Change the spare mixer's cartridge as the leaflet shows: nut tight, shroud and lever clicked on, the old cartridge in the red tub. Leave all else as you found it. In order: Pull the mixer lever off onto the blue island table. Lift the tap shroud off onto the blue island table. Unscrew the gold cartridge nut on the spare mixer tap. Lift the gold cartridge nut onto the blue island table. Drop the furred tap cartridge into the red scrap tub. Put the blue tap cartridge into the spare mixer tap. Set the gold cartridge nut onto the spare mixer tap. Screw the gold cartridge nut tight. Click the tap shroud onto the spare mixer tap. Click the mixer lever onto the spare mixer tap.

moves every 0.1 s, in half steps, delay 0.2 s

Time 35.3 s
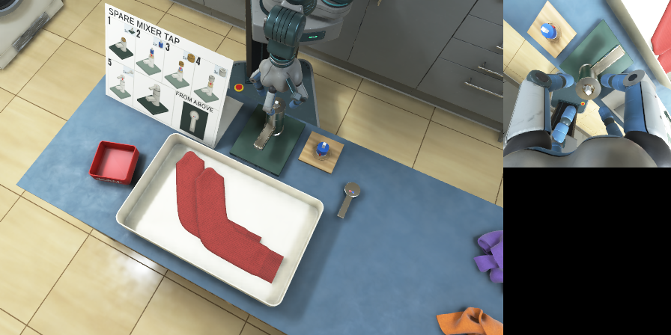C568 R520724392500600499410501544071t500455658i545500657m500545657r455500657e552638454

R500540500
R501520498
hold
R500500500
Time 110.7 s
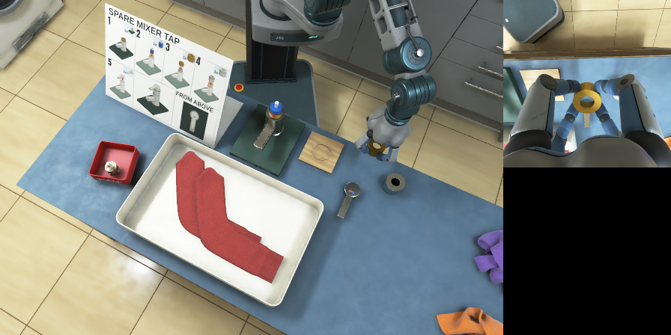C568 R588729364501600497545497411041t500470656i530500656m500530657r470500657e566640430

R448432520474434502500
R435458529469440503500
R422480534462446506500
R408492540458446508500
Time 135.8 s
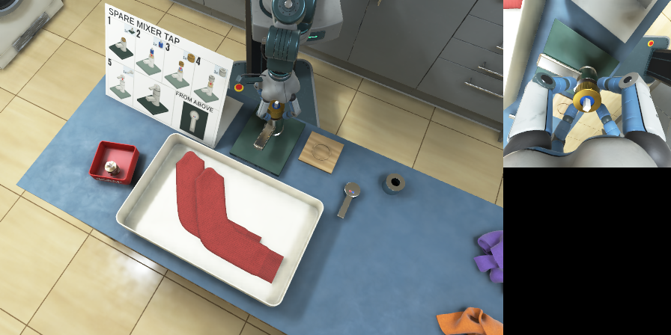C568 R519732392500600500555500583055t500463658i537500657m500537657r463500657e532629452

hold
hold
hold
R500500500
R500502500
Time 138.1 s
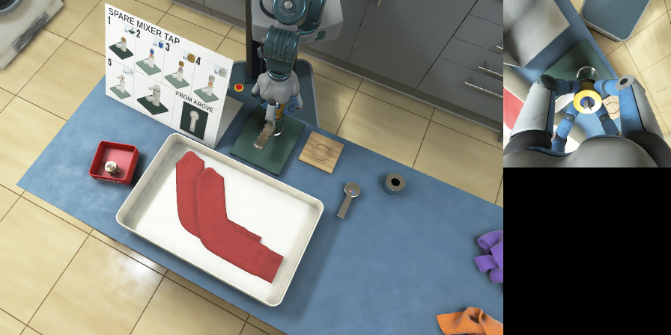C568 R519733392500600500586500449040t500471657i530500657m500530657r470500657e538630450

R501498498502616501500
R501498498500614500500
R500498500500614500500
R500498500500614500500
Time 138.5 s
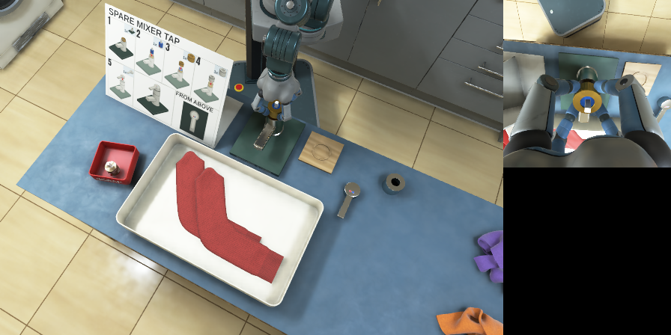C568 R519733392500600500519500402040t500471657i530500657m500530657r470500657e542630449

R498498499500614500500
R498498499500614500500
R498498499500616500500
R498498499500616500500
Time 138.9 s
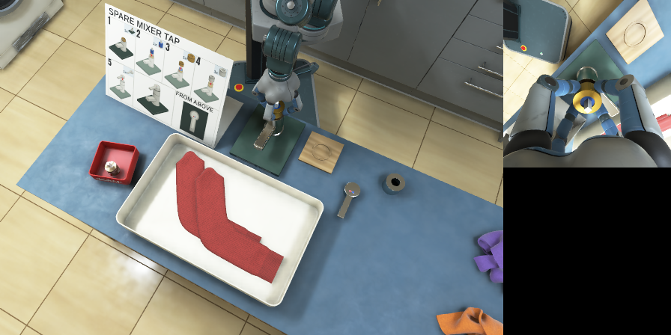C568 R519733392500600500433500426040t500471657i530500657m500530657r470500657e543630449

R498498499500614500500
R498498499500614500500
R498498499500614500500
R498498499498614499500
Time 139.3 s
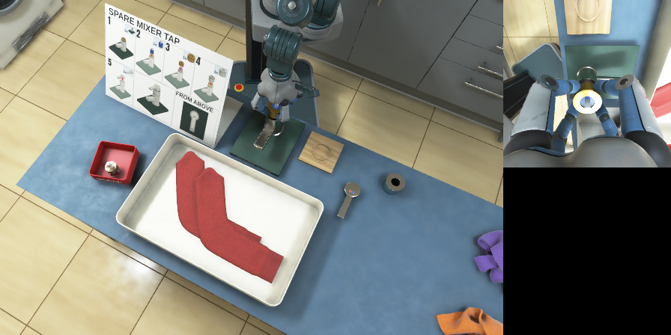C568 R519733392500600500401500490040t500471657i530500657m500530657r470500657e545631448

R498498499498614499500
R500498500500616500500
R500498500500612500500
R499498502500598500500
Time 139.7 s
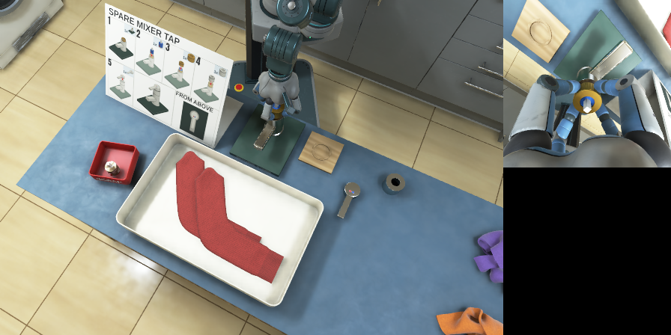C568 R519733392500600500426500567040t500471657i530500657m500530657r470500657e546631448

R499498502500580500500
R499498502500548500500
hold
hold
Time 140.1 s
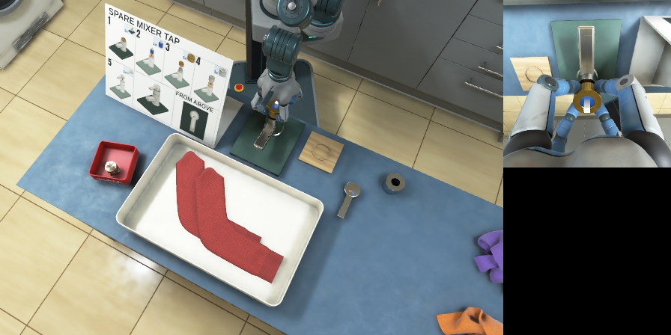C568 R519733391500600500482500598040t500471657i530500657m500530657r470500657e546632448

hold
R499498502500498500500t500514494i478500490m500478490r522500490
R500498500500494500500t500501500i499500500m500501500r499500500
R500498500500490500500t500498500i502500500m500502500r498500500
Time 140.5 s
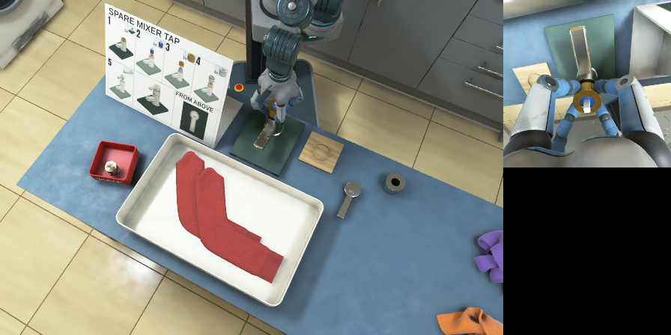C568 R519733392500600500484500599041t500470657i530500657m500531657r470500657e546632448

R500498500500484500500t500496500i504500500m500504500r496500500
R499498502500462500500t500496500i504500500m500503500r497500500
R499500502498436499500t500497500m500503500
R500500500498412499500t500498500i502500500r498500500
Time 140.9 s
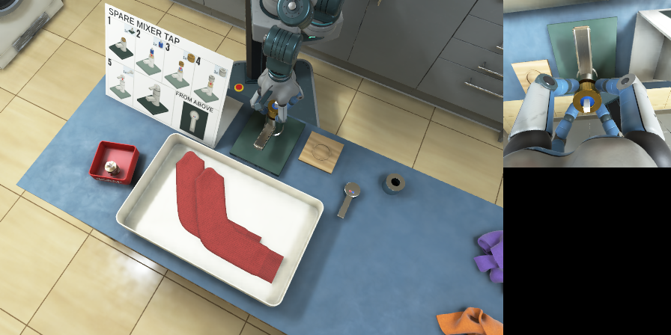C568 R519733392500600500470500596049t500466657i534500657m500534657r466500657e546631448

R501500498500396500500t500498500i502500500r498500500
R500500500500388500500m500501500
R500500500500384500500e502502501
R500500500500384500500r499500500
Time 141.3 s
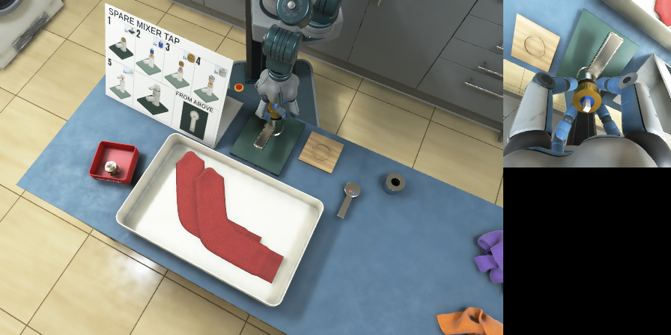C568 R519733392500600500415500553053t500464657i536500657m500536657r464500657e545631448

R502500501500386500500
R498500499500386500500
R498500499500386500500
R500500500500386500500
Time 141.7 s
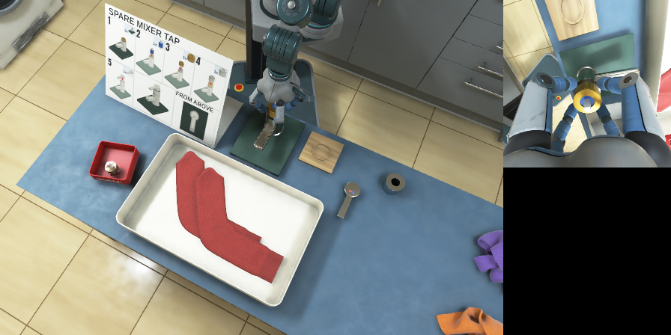C568 R519733392500600500404500472054t500463657i537500657m500537657r463500657e545631449

R500500500500386500500
R500500500502386501500
R500500500502386501500
R500500500500386500500
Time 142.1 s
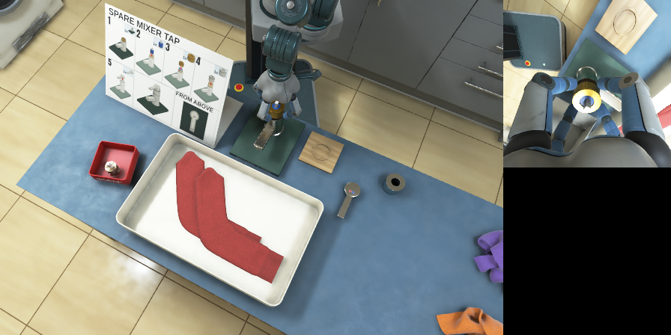C568 R519733391500600500456500410054t500463657i537500657m500537657r463500657e543630449

R499500502500386500500
R500498500500386500500
R500500500500386500500
R500500500500386500500e493498500
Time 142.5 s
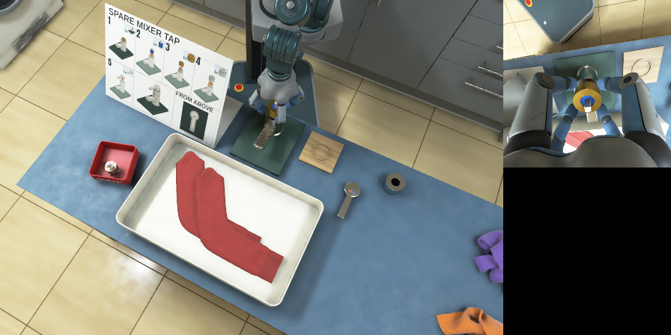C568 R519733392500600500537500407054t500463657i537500657m500537657r463500657e540630450

R500500500500386500500
R502500501500386500500
R500500500500386500500
R498500499500386500500
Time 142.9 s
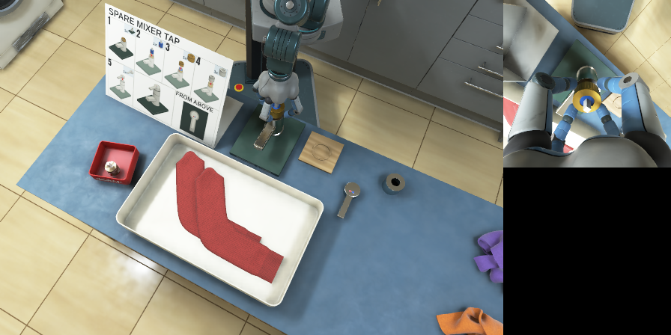C568 R519733392500600500597500475054t500463657i537500657m500537657r463500657e538629450

R500500500500386500500
R500500500500386500500
R500498500500388500500
R500500500500400500500e489500505
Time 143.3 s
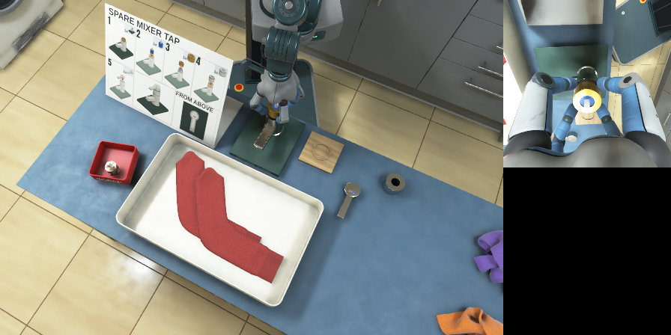C568 R519733392500600500584500555054t500463657i537500657m500537657r463500657e534629451

R500500500500420500500
R500500500500454500500
hold
hold
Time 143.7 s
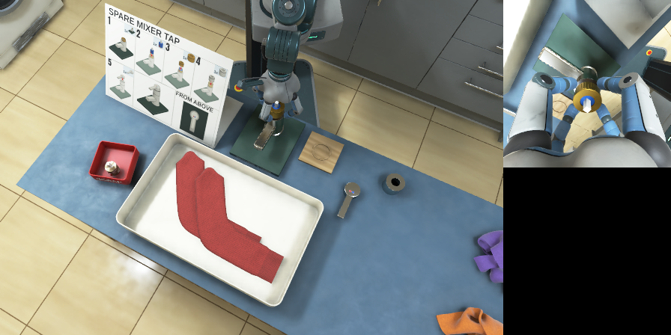C568 R519733391500600500550500587054t500463657i537500657m500537657r463500657e532629451

hold
R500500500500502500500t500504500i495500500m500495500r505500500
R500500500500506500500
R500500500500508500500t500504500i495500500m500495500r505500500
R500500500500516500500t500504500i495500500m500495500r505500500
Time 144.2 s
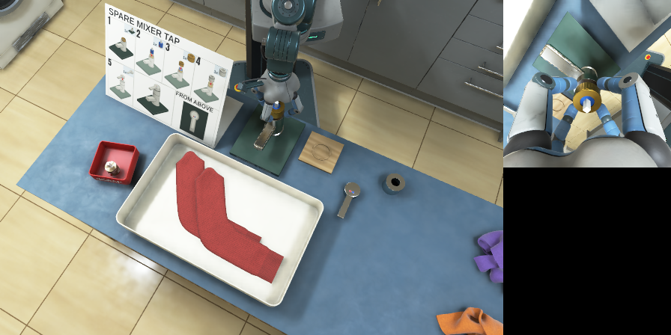C568 R519733392500600500550500587050t500465657i535500657m500535657r465500657e532629451

R500500500500546500500t500504500i495500500m500499500r505500500
R500500500500578500500t500499500i498500499m500498499r502500499
R500500500500600500500t500510496i483500493m500482493r517500493
R500500500500610500500t500520490i468500483m500466483r532500483
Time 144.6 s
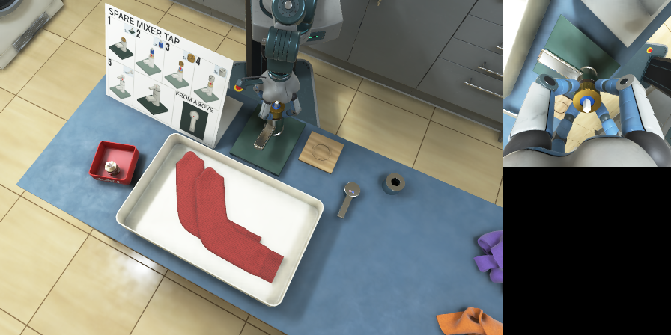C568 R519733392500600500575500566045t500468658i532500658m500533658r468500658e533629451

R500500500499614502500t500527486i459500475m500458475r541500475
R500498500499616502500
R500498500500616500500
R500498500500614500500
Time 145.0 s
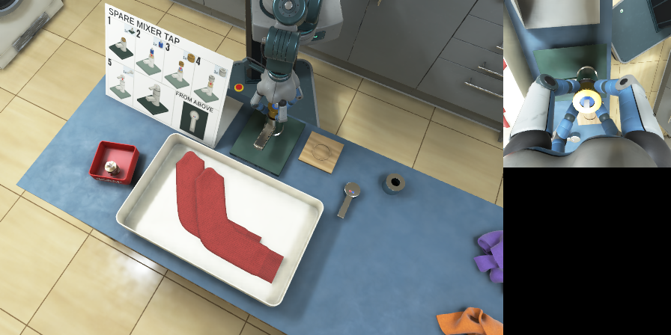C568 R519733392500600500600500501040t500470656i530500657m500530657r470500657e537630451

R500498500500614500500
R500498500500614500500
R500498500500614500500
R500498500500614500500
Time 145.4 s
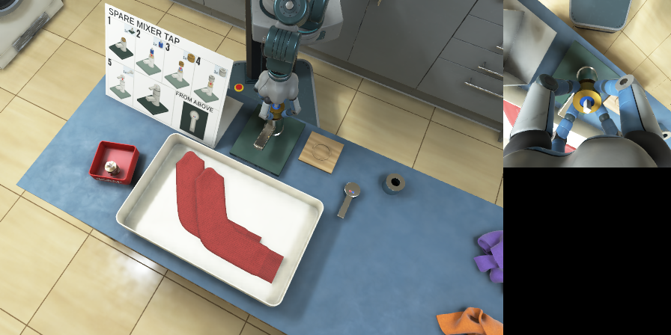C568 R519733392500600500568500427040t500470656i530500657m500530657r470500657e539630450

R500498500500614500500
R498498499502614501500
R498498499502616501500
R498498499500616500500
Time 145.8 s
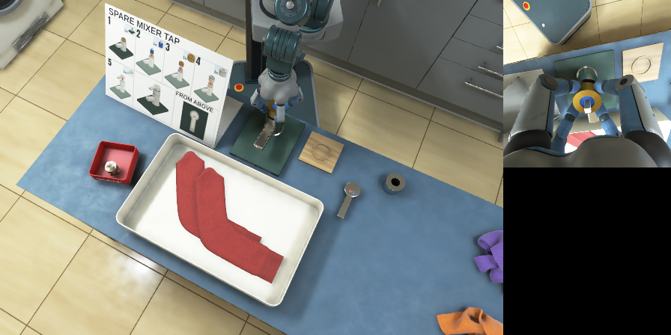C568 R519733392500600500481500402040t500470656i530500657m500530657r470500657e542630449

R500498500498614499500
R500498500500614500500
R500498500500614500500
R500498500500614500500
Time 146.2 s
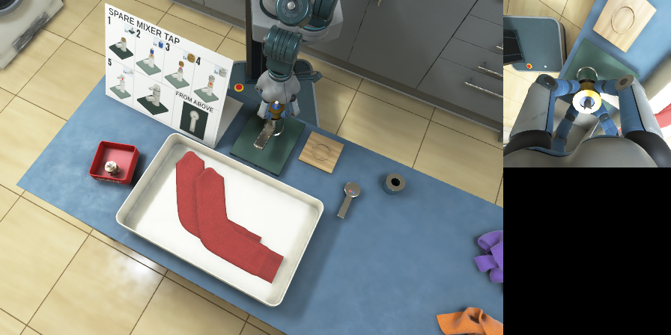C568 R519733392500600500420500439040t500470656i530500657m500530657r470500657e544631449

R500498500500608500500
R500498500500600500500
R500498500498586499500
R500498500498572499500
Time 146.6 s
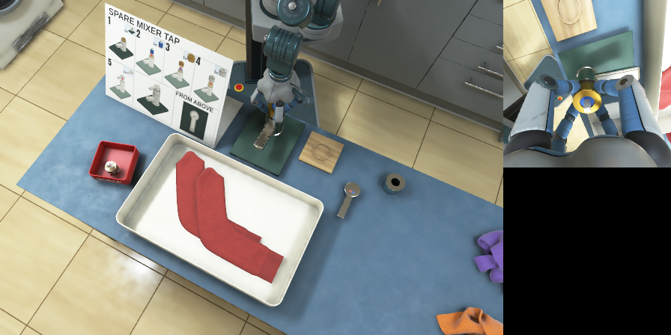C568 R519733392499600500401499514040t500470656i530500657m500530657r470500657e545631448

R500498500500556500500
R500498500500546500500
R500498500500538500500
R499498502501530498500
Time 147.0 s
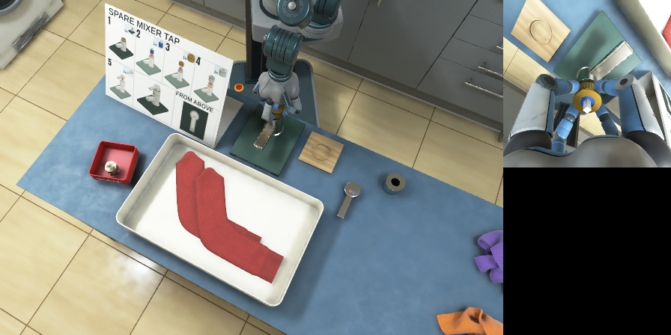C568 R519733391499600500416499554041t500470656i530500657m500531657r470500657e545631448

R501500503498520499500t500524488m500459474
R501500503r542500474
R501498503500506500500
hold
